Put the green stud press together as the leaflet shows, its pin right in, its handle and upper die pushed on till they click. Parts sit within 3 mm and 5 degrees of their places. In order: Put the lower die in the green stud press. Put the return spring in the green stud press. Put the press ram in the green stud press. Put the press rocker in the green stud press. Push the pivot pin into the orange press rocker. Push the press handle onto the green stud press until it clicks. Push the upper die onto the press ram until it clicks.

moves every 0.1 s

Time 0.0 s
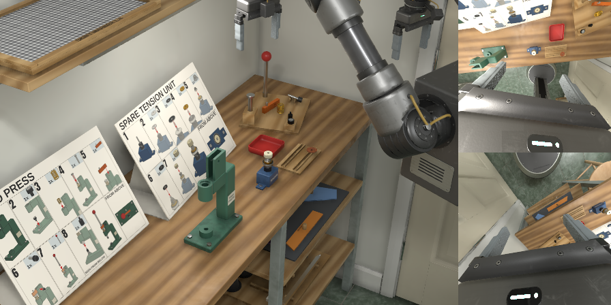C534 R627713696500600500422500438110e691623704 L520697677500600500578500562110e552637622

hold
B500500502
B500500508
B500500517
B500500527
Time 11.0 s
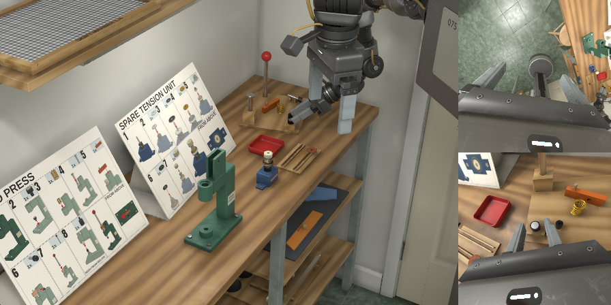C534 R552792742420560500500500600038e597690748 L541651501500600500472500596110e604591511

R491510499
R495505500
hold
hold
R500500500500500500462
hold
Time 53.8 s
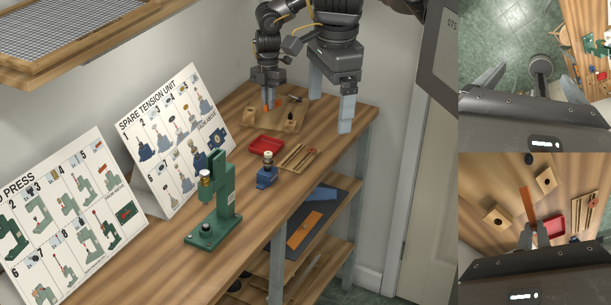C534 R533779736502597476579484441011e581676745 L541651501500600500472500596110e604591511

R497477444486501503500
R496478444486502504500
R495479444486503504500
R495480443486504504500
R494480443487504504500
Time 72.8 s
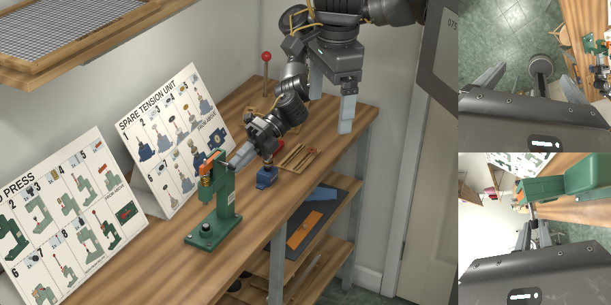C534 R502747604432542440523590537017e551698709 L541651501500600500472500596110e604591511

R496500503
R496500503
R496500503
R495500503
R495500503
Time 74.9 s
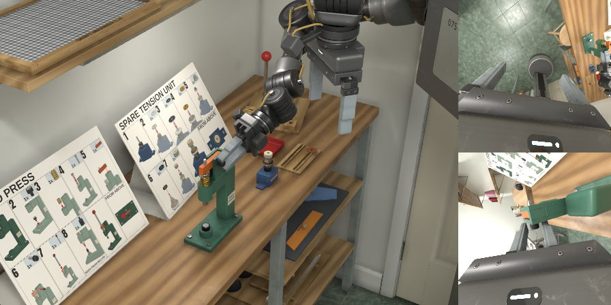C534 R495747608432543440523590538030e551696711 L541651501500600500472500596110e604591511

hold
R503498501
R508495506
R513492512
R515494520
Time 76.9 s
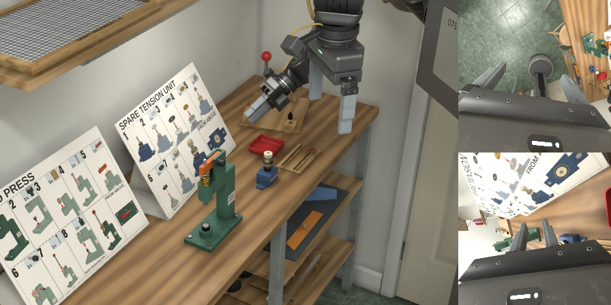C534 R515762691427557462534578552030e589673749 L541651501500600500472500596110e604591511

R509514556505504499500
R509513558507506499500
R510513560514510498500
R511513561521514496500
R512512562524517496500
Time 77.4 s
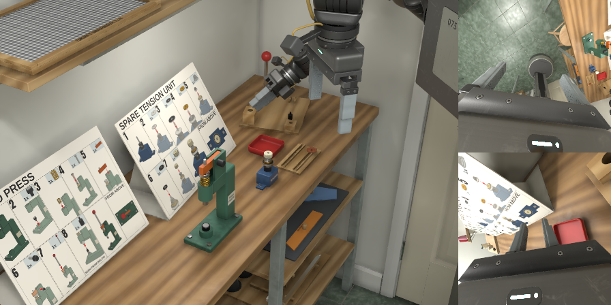C534 R520769722425565485545565561030e595668752 L541651501500600500472500596110e604591511

R513511562525517496500
R513511562525517495500
R513510563525518495500
R514510563524518496500
R515509562524518496500
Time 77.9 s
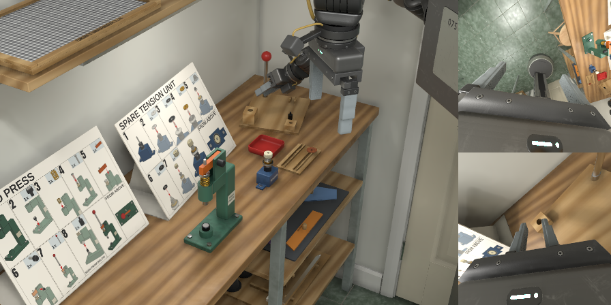C534 R527774754434566536568533565030e594670752 L541651501500600500472500596110e604591511

R516508561524518496500
R516508560524518496500e484519491
R514507555522517496500
R510505548519515497500
R508506536514511497500
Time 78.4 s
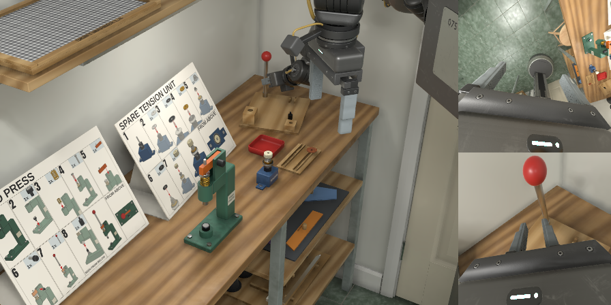C534 R535778784454548575587505550030e588679748 L541651501500600500472500596110e604591511

R504506524509507498500
R502503512
R501501503
hold
hold
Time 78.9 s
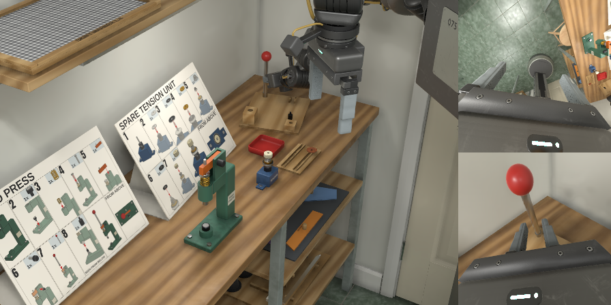C534 R536780791460543581590500545030e585684745 L541651501500600500472500596110e604591511

hold
hold
R499500500
R499500499
hold
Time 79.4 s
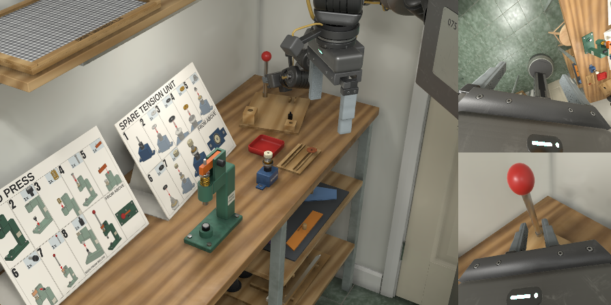C534 R536780791460543581590500544030e585684745 L541651501500600500472500596110e604591511

hold
R500500500
hold
R499502503
R497506507
R495509510
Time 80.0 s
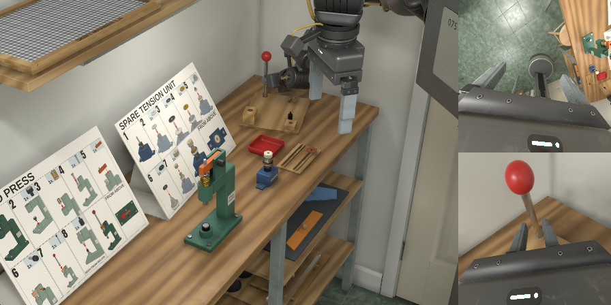C534 R535782792460543581590500544030e585685745 L541651501500600500472500596110e604591511

R494511511
R495510511
R495509509
R497505507
hold
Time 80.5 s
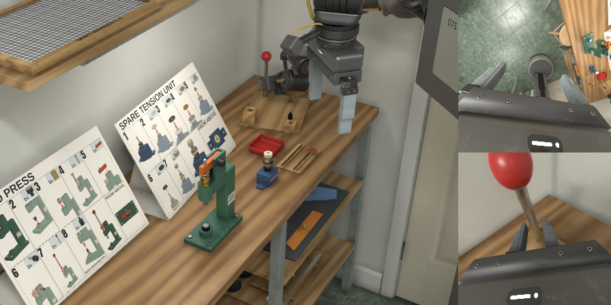C534 R532786797460543581590500544030e583691742 L541651501500600500472500596110e604591511

hold
hold
R500500500501500500470
hold
R500500500500500500500
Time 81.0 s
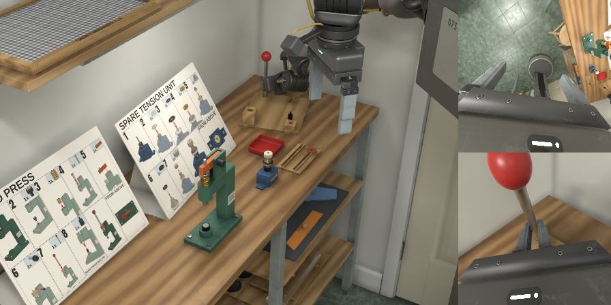C534 R532786797460542581590500544014e583691741 L541651501500600500472500596110e604591511

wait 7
R501499500
hold
hold
R501490499
R500482497
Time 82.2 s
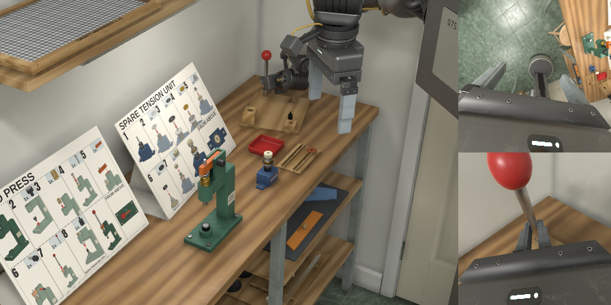C534 R533784797460542581590500544013e583690742 L541651501500600500472500596110e604591511

R496479488499498500500
R491482476497495500500
R486483463496492500500
R482484453496490499500
R481484447496489499500
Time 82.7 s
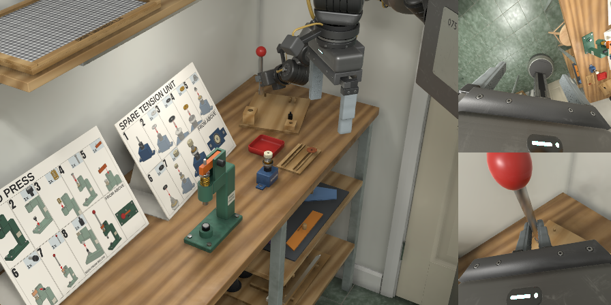C534 R526775780451547573584501555013e586680747 L541651501500600500472500596110e604591511

R481484446496489499500
R481484444495488499500
R482484444495487499500
R483484443496486499500
R483484442497485498500
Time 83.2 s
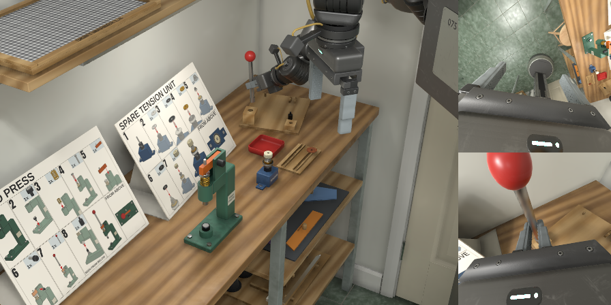C534 R517767752438554557569504572013e587675748 L541651501500600500472500596110e604591511

R483484442497485499500
R483484442497484499500
R484484442497483500500
R484484442498482500500e491500496
R485483442499481501500
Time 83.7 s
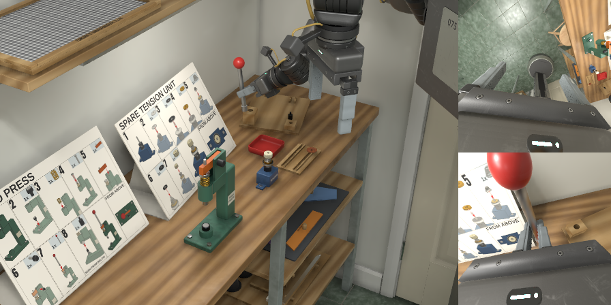C534 R508759722425557534545506589013e585674747 L541651501500600500472500596110e604591511

R484482441499481502500
R486483442500481503500
R485482442501481505500
R486481443502483506500
R486481444502485505500
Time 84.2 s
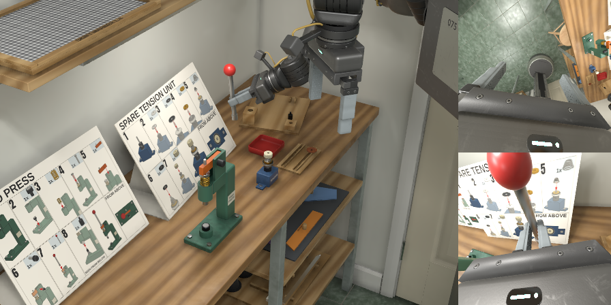C534 R501750692415551509514506599013e578678743 L541651501500600500472500596110e604591511

R487481444502487505500
R488481443501488505500
R489481443501489504500e474509478
R489481443501490503500
R490482443501491503500
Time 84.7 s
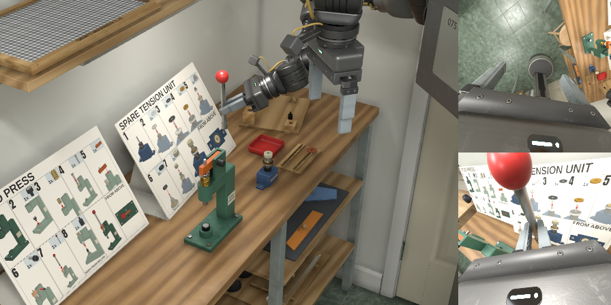C534 R494740662411546493493503600013e566683733 L541651501500600500472500596110e604591511

R491483443501492503500
R491482444501493503500
R491482444501493502500e473502469
R492483444500493501500e474499469
R492483444500494501500
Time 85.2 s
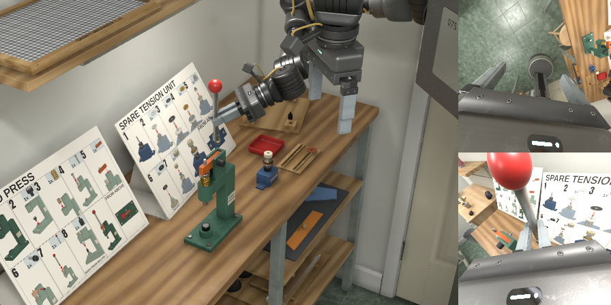C534 R489732633411542482481501598013e552686717 L541651501500600500472500596110e604591511

R492483444501494501500
R493484446501495501500
R493487449500496500500
R493489455500496500500
R493494467
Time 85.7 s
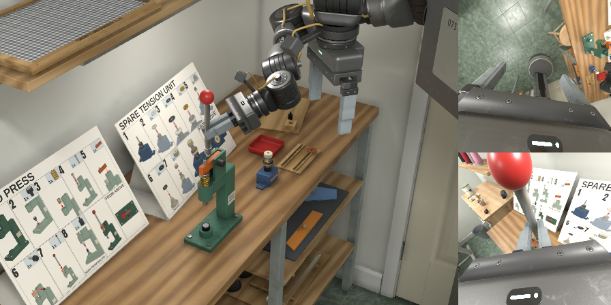C534 R485725606413542475473500596013e543693698 L541651501500600500472500596110e604591511

R493497478500498500500
R496500489
hold
R501499500
hold
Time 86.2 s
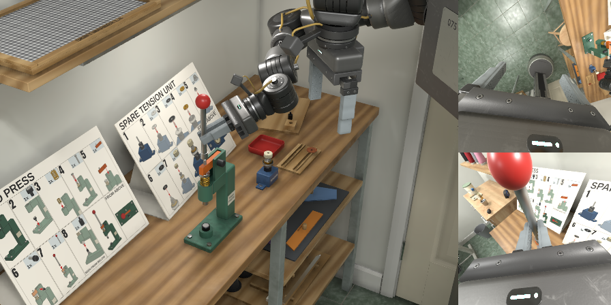C534 R483725602413542474472500596013e542695693 L541651501500600500472500596110e604591511

R501499500
R501502500
R501506500
R500507500
R500506501
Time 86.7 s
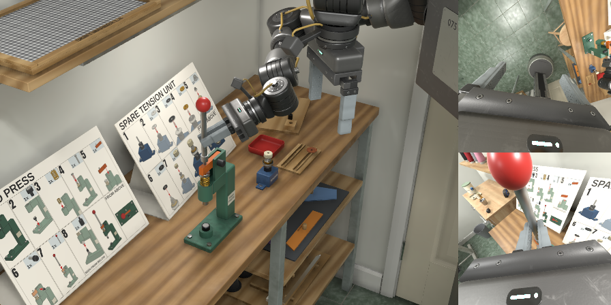C534 R483727602413542474472500596013e541694693 L541651501500600500472500596110e604591511

R501506500
R501506500
R501506500
R500507500501500500500
R500508500501500500500
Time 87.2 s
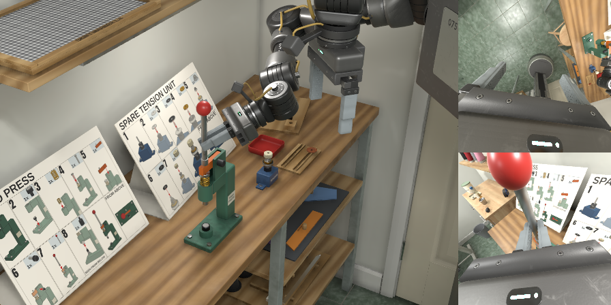C534 R483730602413542474472500596013e541693692 L541651501500600500472500596110e604591511

R500511500
R500513500
R500514500
R499510501
R499506501
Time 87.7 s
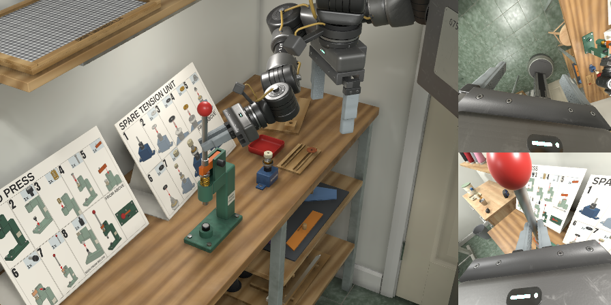C534 R483730602412541475472500596013e540691692 L542651501500600500472500596110e604591511

R499502501
R500498501
R500496501
R501495500
hold
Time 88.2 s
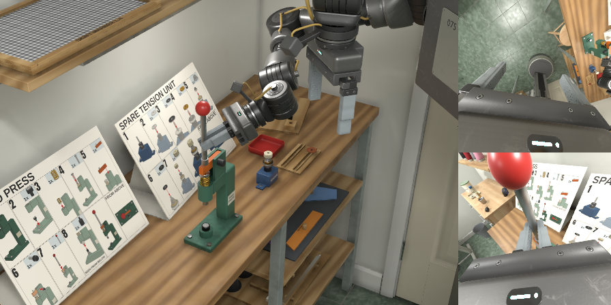C534 R483730602413542475472500596013e541694692 L541651501500600500472500596110e604591511

hold
hold
hold
hold
R501498500
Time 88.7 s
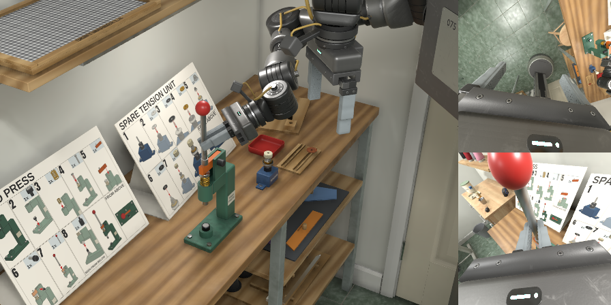C534 R483730602413542475472500596013e541693692 L540651501500600500472500596110e604591511

R501500500500500501512
hold
hold
R501500500501500500500
R502501501
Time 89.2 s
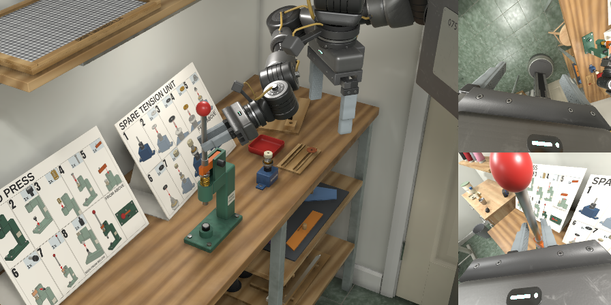C534 R483729602413542475472500596025e541693692 L541651501500600500472500596110e604591511

R509497503
R516494506
R519495511500500499500
R518500516500501497497
R517510527500502495500
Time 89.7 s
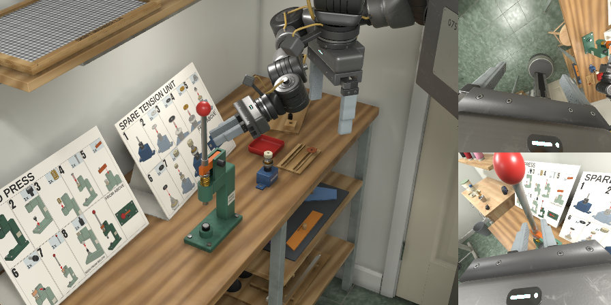C534 R491728608414544475473501596022e544695697 L541651501500600500472500596110e604591511

R516517536500503493500
R517522544501504493500
R518524548501504493500
R519524550500504493500
R520525550500503493500
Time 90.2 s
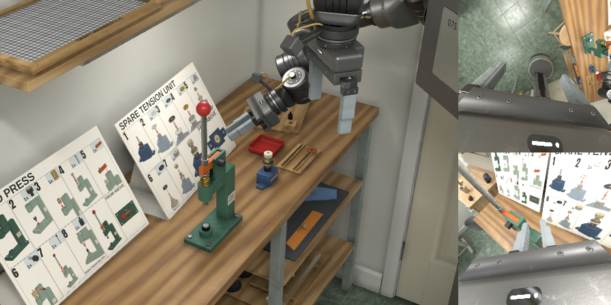C534 R501740632419555481479503598022e558703714 L541651501500600500472500596110e604591511

R520524549501503494500
R520524548501504495500
R520524549500504496500
R520523549500503497500
R520521550501503499500
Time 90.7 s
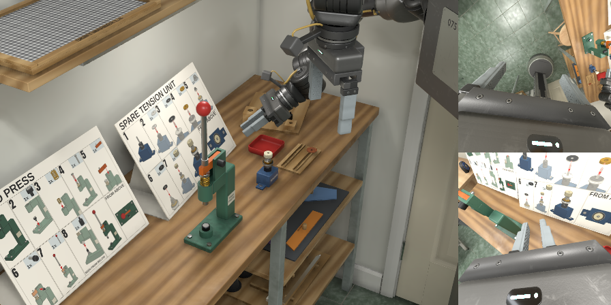C534 R511752657423562486485504599022e574697734 L541651501500600500472500596110e604591511

R521521550501504500500
R521520549500504501500
R521520549500504502500
R521519549500506503500
R522520550501508503500
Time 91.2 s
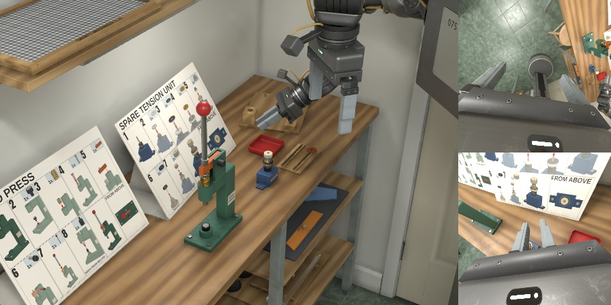C534 R523763683420560493494504600022e589691745 L541651501500600500472500596110e604591511

R523519551501511501500
R524519551502513499500
R526519551502515498500
R526518550502515498500
R526518549502515499500
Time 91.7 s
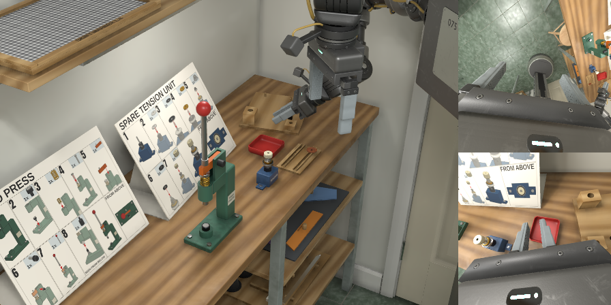C534 R536773709422562513517500599022e596689748 L541651501500600500472500596110e604591511

R526519549501515499500
R527519550501514500500
R527518551502514501500
R527518549502513502500e506506500
R526519548501513502500
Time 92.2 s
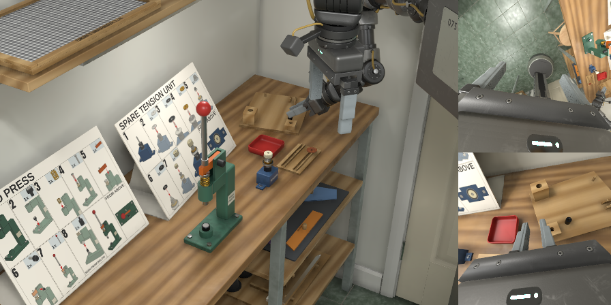C534 R551782735427560532540499592022e601690749 L541651501500600500472500596110e604591511

R522518544500512502500
R519517539501510502500
R512514529501508502500
R507512520500505501500
R502506510500503501500
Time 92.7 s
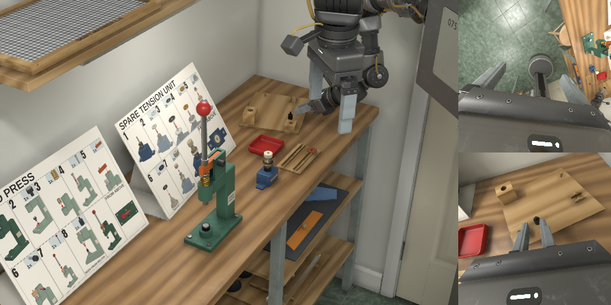C534 R558790752430557543552500585022e604693749 L541651501500600500472500596110e604591511

hold
hold
hold
R496505503
R492510506
